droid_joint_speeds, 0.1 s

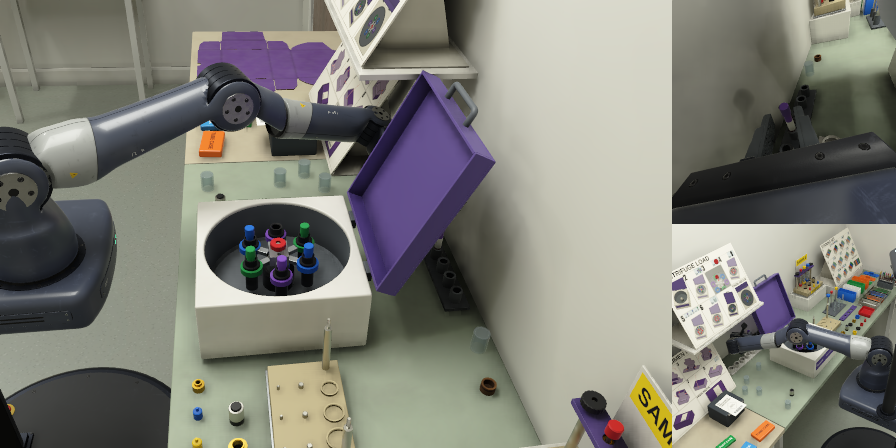R joints -21 86 21 -72 82 -74, 772 48 100, 37 -87 -33, -92 -39 0, 29. Torso joints 494. Base. Camera 400 -862 792, 16 78 -61, 99 -16 6

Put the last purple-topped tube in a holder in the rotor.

[0.11, 0.06, -0.04, -0.03, -0.10, -0.02, 0.74, 0.000, 0.000, 0.000, 0.00]
